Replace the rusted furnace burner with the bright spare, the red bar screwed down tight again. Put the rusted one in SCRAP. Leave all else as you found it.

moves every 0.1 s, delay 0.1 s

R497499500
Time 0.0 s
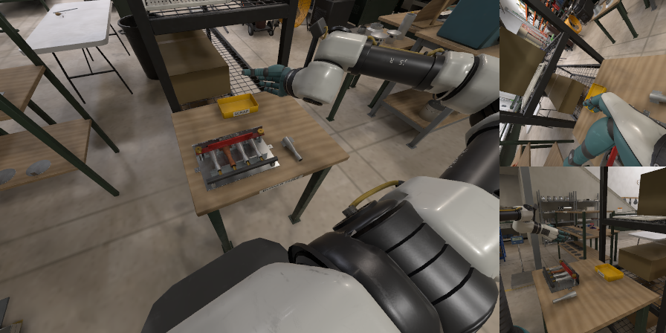C554 R503566381410514541543543579096t515488623i521606624m504606625r487607622l472604602e601539303 E469553

R497495500
R498488500e501494500
R498479499e501489500
R498472499e502488500
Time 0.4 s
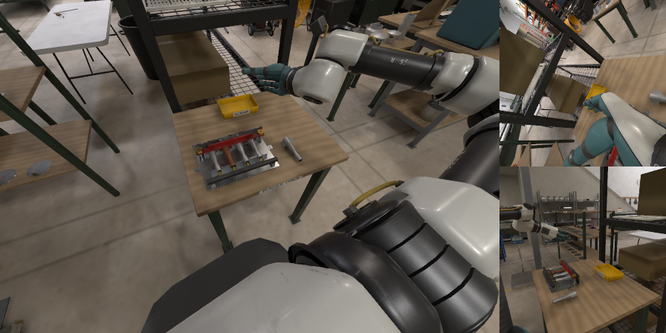C554 R502565381410514541543543579096t515488623i521606624m504606625r487607622l472604602e601542303 E469553

R497475499e501494500
R497480500e501495501
R497484501e500491501
R497491501e500489501
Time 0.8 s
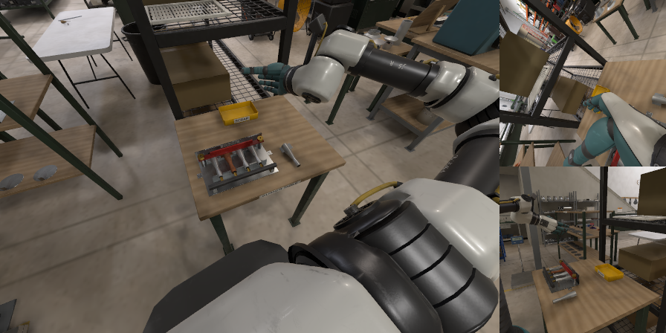C553 R502564382410514541543543580096t515488623i521606624m504606625r487607622l472604602e601547304 E469553

Re500493499
hold
hold
hold
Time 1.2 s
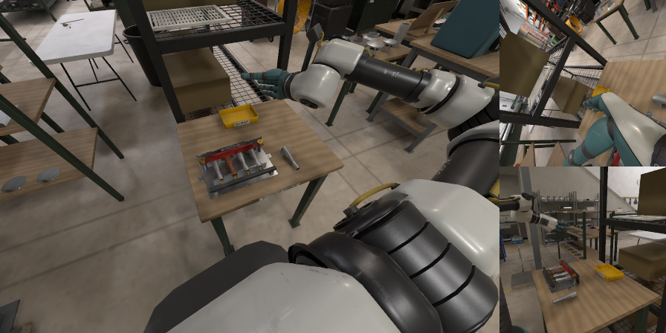C553 R501567382410514541543543579096t515488623i521606624m504606625r487607622l472604602e601549305 E469553

hold
B500501503
B501503516
R497498500 B502507534
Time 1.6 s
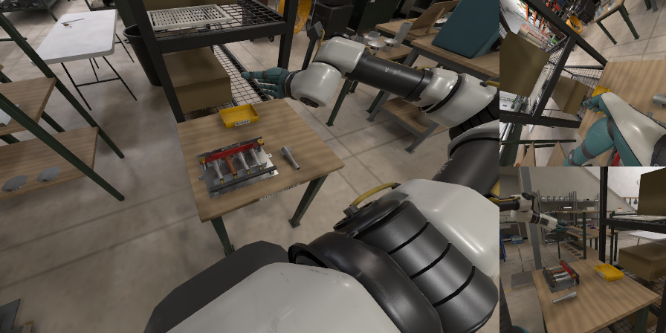C553 R501566382410514541543543580096t515488623i521606624m504606625r487607622l472604602e601549304 E469553

B504511549
B504513556
B504512554
B503510542
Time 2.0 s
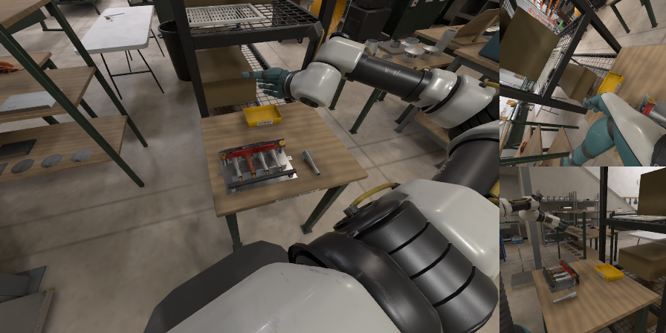C553 R501566382410514541543543579096t515488623i521606624m504606625r487607622l472604602e603549302 E469553

B502506524
hold
hold
hold
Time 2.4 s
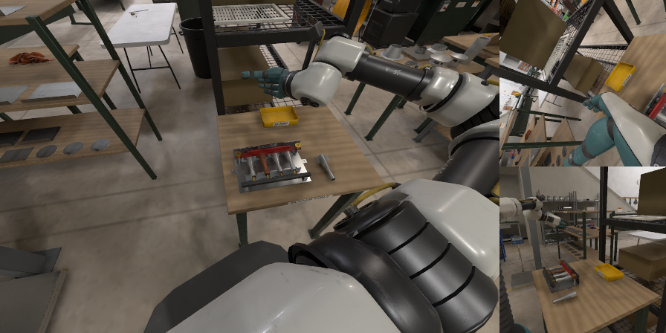C553 R502566383410514541543543579096t515488623i521606624m504606625r487607622l472604602e602548305 E469553

hold
hold
hold
hold
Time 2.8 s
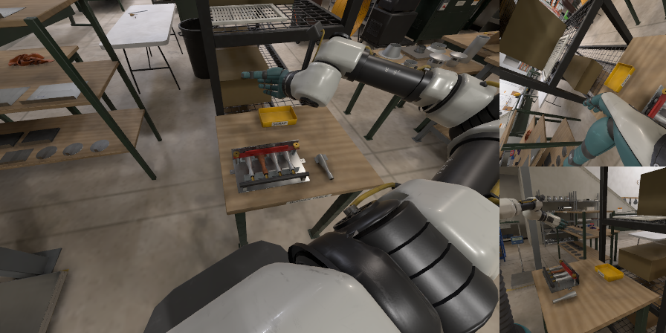C553 R501566382410514541543543579096t515488623i521606624m504606625r487607622l472604602e601549305 E469553

hold
hold
E497499
E483492
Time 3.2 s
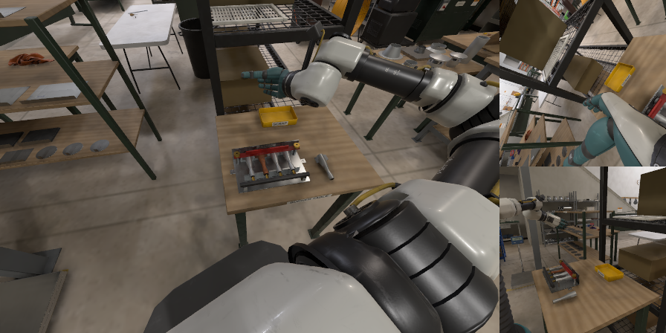C553 R502566382410514541543543580096t515488623i521606624m504606625r487607622l472604602e601549305 E469553

E463482
E451476
E457479
hold
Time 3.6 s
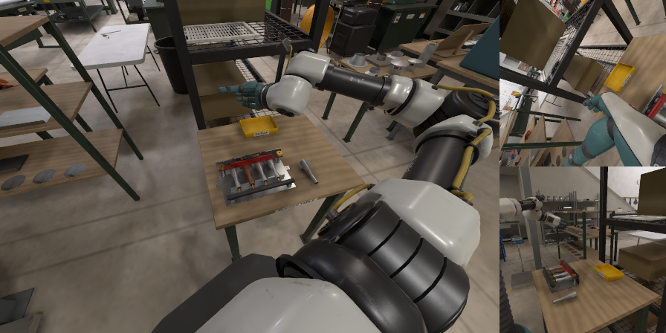C549 R480568380405514528531543585096t515488623i521606624m504606625r487607622l472604602e590550318 E461549

hold
hold
hold
hold
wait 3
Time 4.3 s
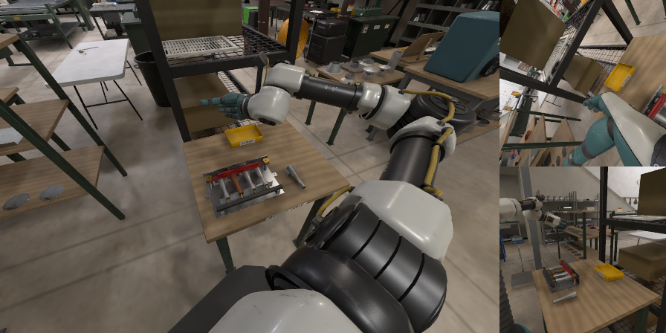C548 R470568378403514521526543587096t515488623i521606624m504606625r487607622l472604602e584551323 E458547

Ri501500500r500487501l500497502
Ri502500500m501500500r500460494l502476507
Rm502500500r502439468l506444494
Ri502500500m502500500r503448451l507439465
Rr502475452l504461454
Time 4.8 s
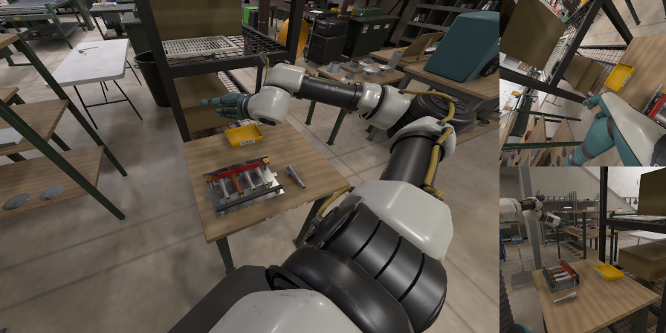C548 R470568378403514521526543587096t515488623i523605624m505606625r488553604l476562606e584551323 E458547

Rr501495473l502489464
Rl500500488
Rl501500497
R497499499l501500498
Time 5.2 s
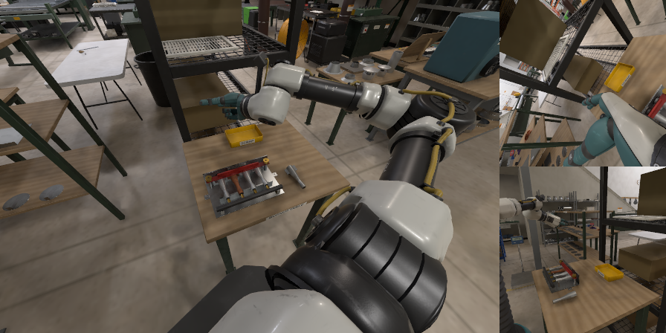C548 R470568378403514521526543587096t515488623i524605624m506606625r490540567l478538563e584551323 E458547

R495499497498499502500
R492498493495498505500
R488498490492497509500
R485497486489496513500l500501499
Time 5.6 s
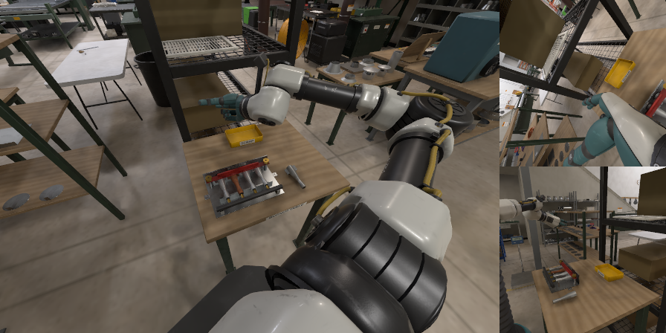C548 R469568377402511519522548585096t515488623i524605624m506606625r490540566l479538561e583552323 E458547

R482496484486495516500
R481493481483494519500
R480489479480493523500
R480484478478493527500
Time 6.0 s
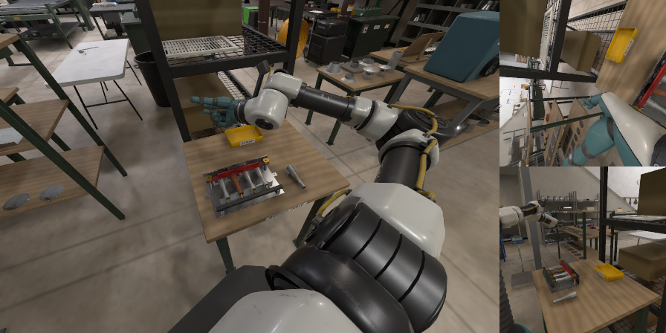C548 R462566370401490512502568573096t515488623i524605624m506606625r490540566l479539560e583559324 E458547

R482479480475493530500
R485473482472493533500
R490469487470494535500
R496466492468494538500
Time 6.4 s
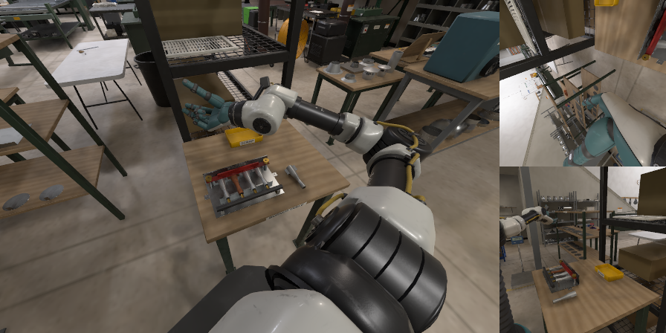C548 R457555362413453514463582543096t515488623i524605624m506606625r490540566l479539560e580570324 E458547

R503466500466495540500
R510468509464496541500
R517472517462497543500
R523480525460498543500e480544488
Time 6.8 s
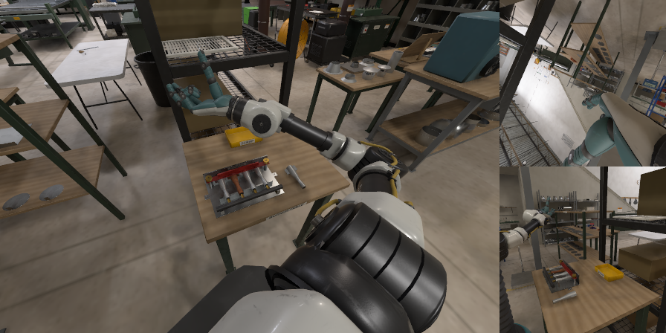C548 R461541366447426541419559502096t515488623i524605624m506606625r490540566l479539560e576584322 E458547

R527492533458499544500e477545486
R529506539457501543500
R530520542456502543500
R528534541456503541500
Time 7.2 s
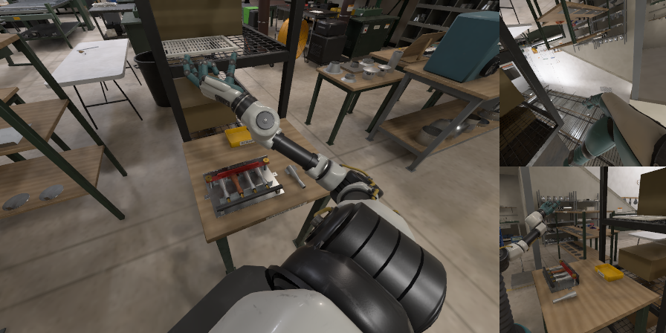C548 R475541382489444582401496484096t515488623i524605624m506606625r490540566l479539560e568601317 E458547

R523548537456504539500
R518560532456504537500
R511570525456504534500
R504576516456504531500
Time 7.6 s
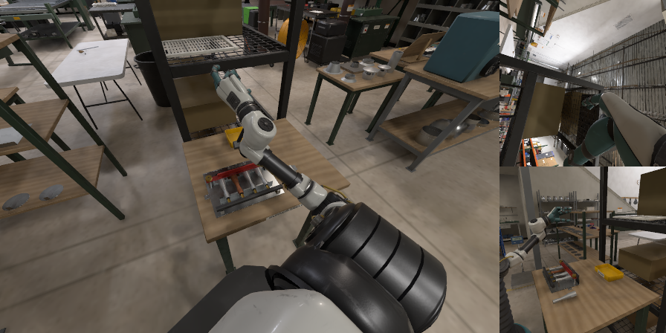C548 R485564398508504600419442509096t515488623i524605624m506606625r490540566l479539560e557615309 E458547

R498576506459505527500
R495572499462507522500
R492563492467507517500
R489556487469506514500
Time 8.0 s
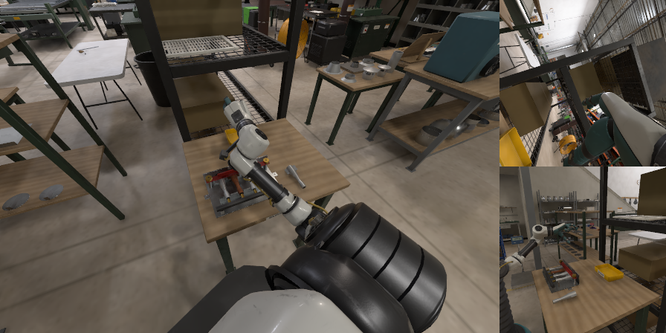C548 R485597400504558581445433551096t515488623i524605624m506606625r490540566l479539560e546624301 E458547

R487551483472505511500
R485544481475504509500
R485537480478503507500
R486529481481502505500
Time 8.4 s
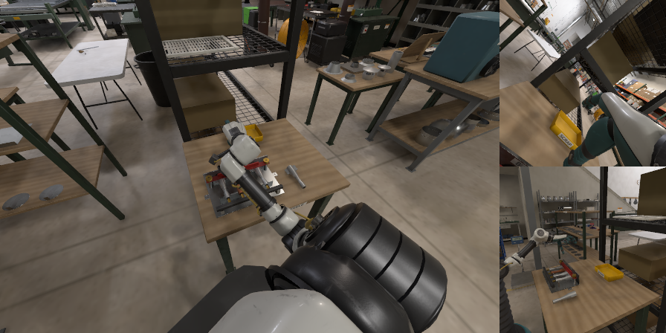C548 R479619392497585553459451577096t515488623i524605624m506606625r490540566l479539560e536629295 E458547

R488523483485501504500
R490516486489500503500
R493510490493500502500
R496504494496500501500
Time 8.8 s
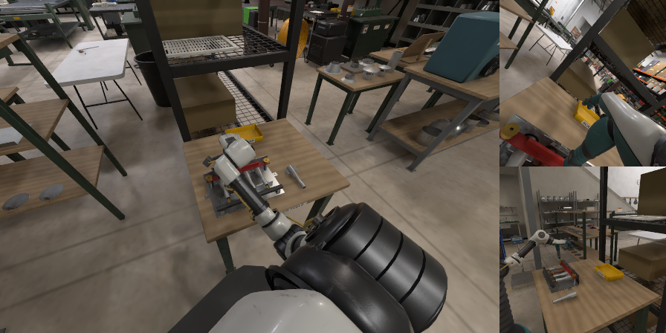C548 R475629385493593535462465586096t515488623i524605624m506606625r490540566l479539560e530630292 E458547

hold
hold
hold
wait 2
R499496498
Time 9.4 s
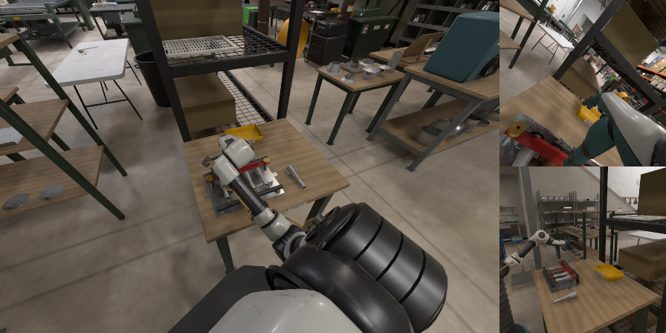C548 R474630385492594533462466586096t515488623i524605624m506606625r490540566l479539560e529631292 E458547

hold
hold
hold
R494502500498504500500t500509501i500488501m500491500
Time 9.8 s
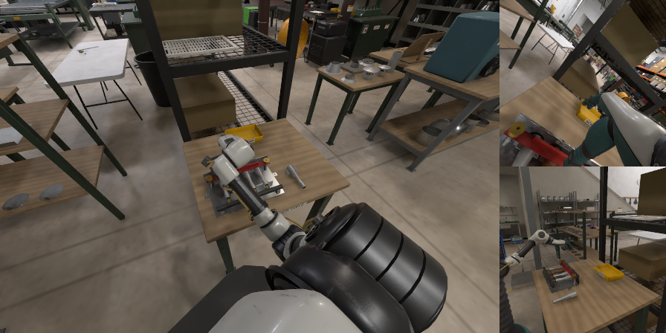C548 R474629384492594533462466586096t515488623i524605624m506606625r490540566l479539560e529631292 E458547

R488506501495509501500t500512501i500485501m500488500
R482509501492513501500t500513501i500487500m500488500
R479511501491515500500t500512500i500490500m500488500
R478512501491516500500t500506500i500495500m500489500
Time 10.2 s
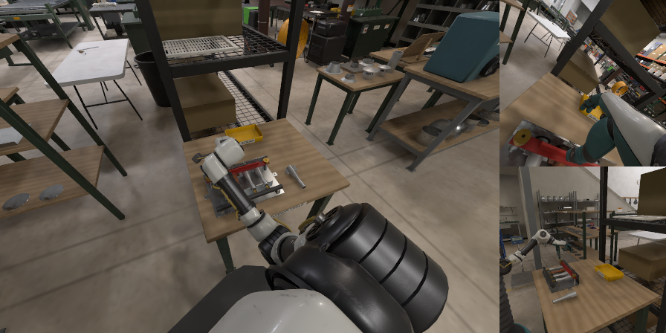C548 R469632385495596526475473593077t515501624i524590625m506594625r490540566l479539560e519630291 E458547

R478513501491517501500t500505500i500495500m500495500
R479513501490517501500t500501500i500499500m501500500
R481513500490517501500t500513500i499494500m500496499r500500498l500500499
R484515500491517500500t500503500i500499500m500498500r500500499
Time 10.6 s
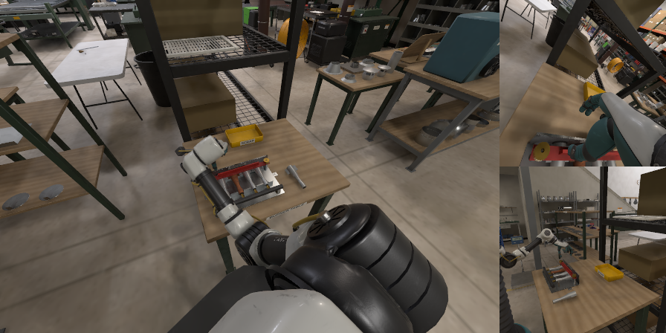C548 R461638385499599513498487599065t515506624i524585625m506587625r490540566l479539560e503626292 E458547

R488516500492515500500t501514499i500493499m500492499r500500499l500500499
R494514500493512500500t500496500i500502500m500500501r500500501l500500501
R498510499495509501500m500501500l500500501
R500505499497505501500
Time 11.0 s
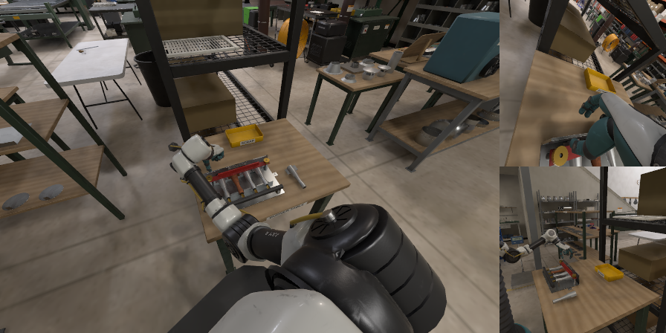C548 R457645385500600502517498598052t515514624i523581625m506582625r490540566l478539560e495621295 E458547

R500501499499502500500
R500499499
R499499498500500500500
hold
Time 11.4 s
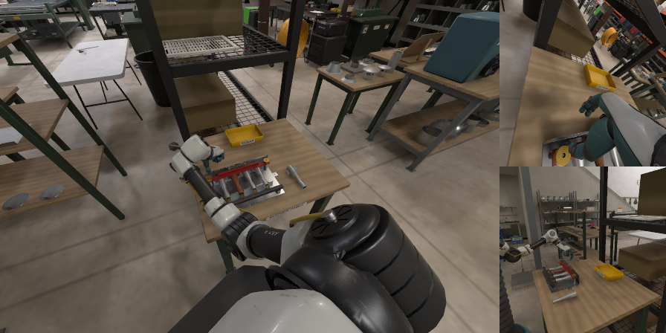C548 R457646385500600500521500598060t515509625i523584625m506584625r490540566l478539560e494621296 E458547

hold
R500498499
R493499496
R481500492
R476504489
R484510490
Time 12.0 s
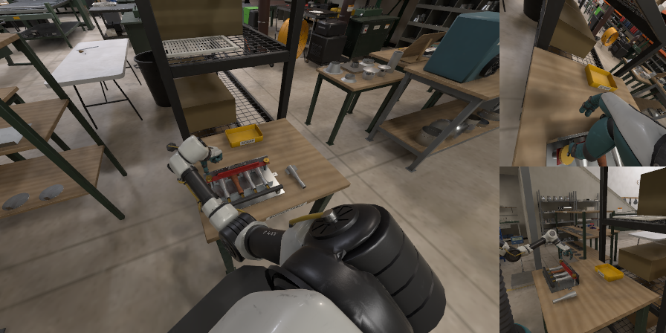C548 R453647384500600500521500598060t515509625i523584625m506584625r490540566l478539560e491620295 E458547

R496512491
R504511490
R510506490
R518502489
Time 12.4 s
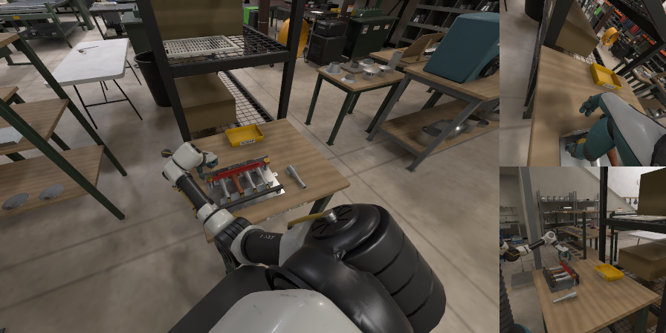C548 R450652381500600500521500598060t515509625i523584625m506584625r490540566l478539560e491621292 E458547

R523498496
R523497507t499501500
R514495518
R502492524t499506500
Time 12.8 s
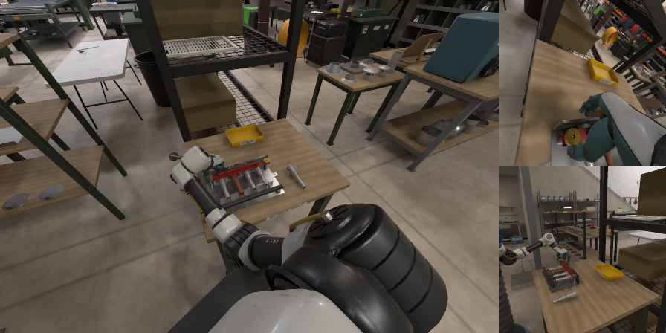C548 R458652380500600500521500598065t516504624i523584625m506584625r490540566l478539560e496624291 E458547

R487489520t501509500
R474489509t505509500
R473496492t507506500
R482505478t505500500
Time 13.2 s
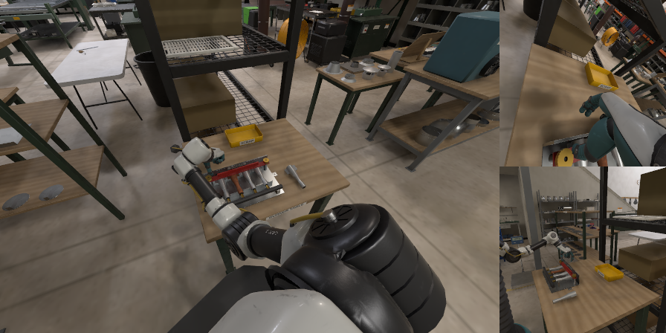C548 R455650386500600500520500598058t511512624i523584625m506584625r490540566l478539560e493620296 E458547

R500509474t501497500
R516505480t499495501
R524499494
R523497508t498498500
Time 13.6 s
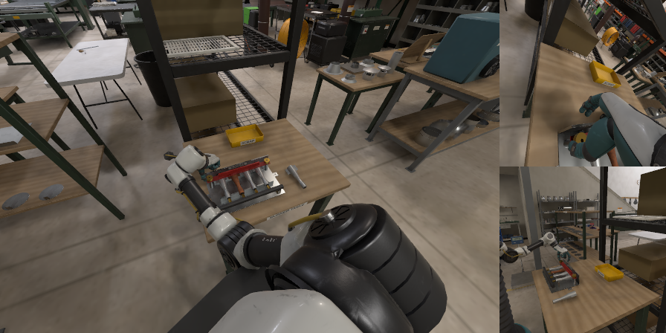C548 R454652379500600500521500598059t517510624i523584625m506584625r490540566l478539560e494623290 E458547

R513495518t498502500
R500492524t498505500
R486489520t500507500
R474489509t504508500
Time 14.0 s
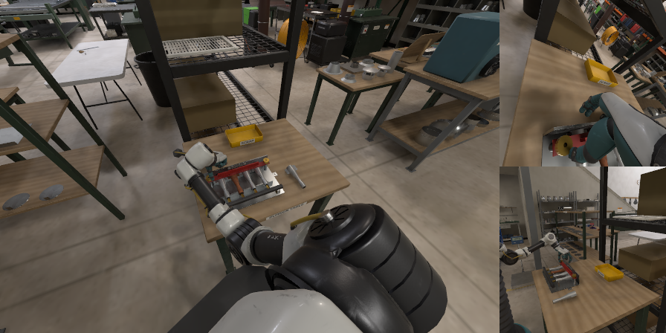C548 R459652384500600500520500598065t510504624i523584625m506584625r490540566l478539560e496623295 E458547

R473496492t507505500
R482505478t507501501
R500508474t503497501
R516505480t501495501
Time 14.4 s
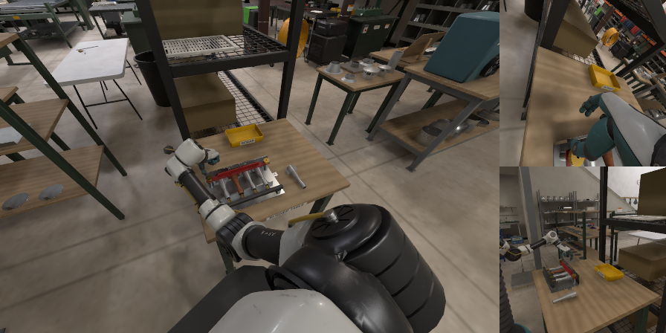C548 R451651383500600500520500598055t516515624i523584625m506584625r490540566l478539560e491620294 E458547

R523500493t499495500
R523498507
R514495519t496500500
R501492524t496505500
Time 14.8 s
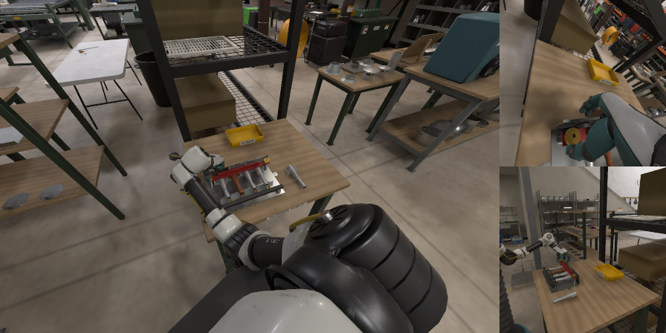C548 R458652380500600500521500598065t518504624i523584625m506584625r490540566l478539560e496624291 E458547

R487489520t499508500
R474489509t504509500
R473495493t508507500
R481504478t510501501
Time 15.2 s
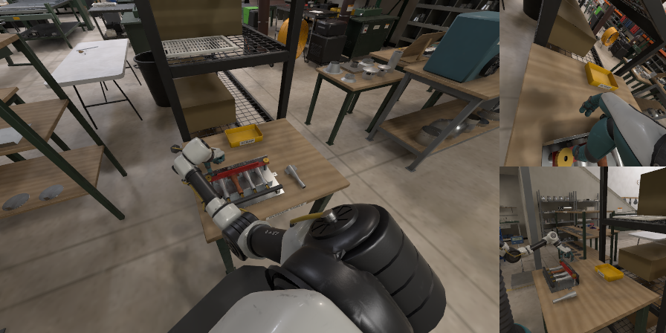C548 R455650386500600500520500598058t507511623i523584625m506584625r490540566l478539560e493620296 E458547

R499509474t507498501
R514509478t506493501
R523509491t504490501
R524509506t500490501
